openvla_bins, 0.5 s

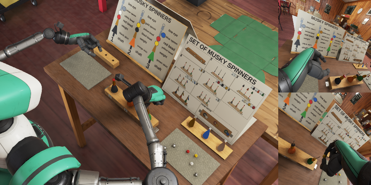R 48 47 1243, -1 60 80, 72 -56 42, 3, tips 18 34 106, 18 58 108, 7 45 65, -10 42 57, -22 41 53. L -195 -187 1398, 67 73 8, -62 62 -47, 14, tips 15 -27 124, 15 -68 126, 6 -43 74, -10 -40 66, -21 -39 60. Base. Camera 1181, 1 -60 -80

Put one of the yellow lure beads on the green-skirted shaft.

124 127 134 128 128 128 1 128 128 128 128 128 128 128 128 128 128 128 128 128 128 128 128 128 128 128 128 128 37 128 128 128 128 128 128 128 128 128 128 128 128 128 128 128 128 128 128
